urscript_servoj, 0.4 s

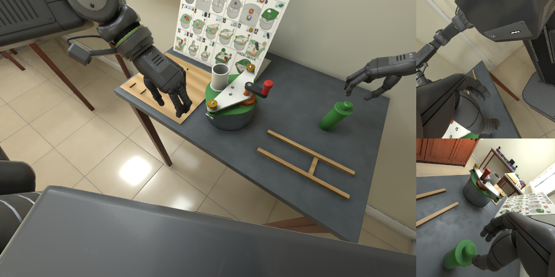R joints 100 68 -96 84 125 -73 -61, 516 -334 153, 0 0 -100, 28 96 0, 33, tips 13 17 105, 20 62 105, 5 62 105, -8 34 56, -18 33 50. L joints 109 62 -95 125 133 -70 -51, 345 135 203, 0 -1 -100, 34 94 -1, 40, tips 12 -13 105, 20 -65 106, 5 -66 105, -8 -34 55, -18 -33 50. Torso joints 683. Base. Head 10 60. Camera 119 11 486, 49 9 -87, 17 -98 0
servoj([1.7413, 1.1869, -1.6814, 1.4739, 2.1845, -1.2791, -1.0713]) # right
rq_move(151) # right
set_thumb([0.013, 0.017, 0.105]) # right
set_index([0.020, 0.062, 0.105]) # right
set_middle([0.005, 0.062, 0.105]) # right
set_ring([-0.008, 0.034, 0.056]) # right
set_little([-0.018, 0.033, 0.050]) # right
servoj([1.9040, 1.0889, -1.6499, 2.1789, 2.3134, -1.2216, -0.8942]) # left
rq_move(130) # left
set_thumb([0.012, -0.013, 0.105]) # left
set_index([0.020, -0.065, 0.106]) # left
set_middle([0.005, -0.066, 0.105]) # left
set_ring([-0.008, -0.034, 0.055]) # left
set_little([-0.018, -0.033, 0.050]) # left
set_torso([0.683])
set_base([0.000, 0.000, 0.0000])
set_head([0.1758, 1.0476])

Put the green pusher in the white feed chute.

servoj([1.7391, 1.1908, -1.7041, 1.4784, 2.1853, -1.2581, -1.0851]) # right
rq_move(150) # right
set_thumb([0.013, 0.016, 0.105]) # right
set_index([0.020, 0.063, 0.105]) # right
rq_move(129) # left
set_little([-0.017, -0.033, 0.049]) # left
set_base([0.000, 0.000, -0.0001])
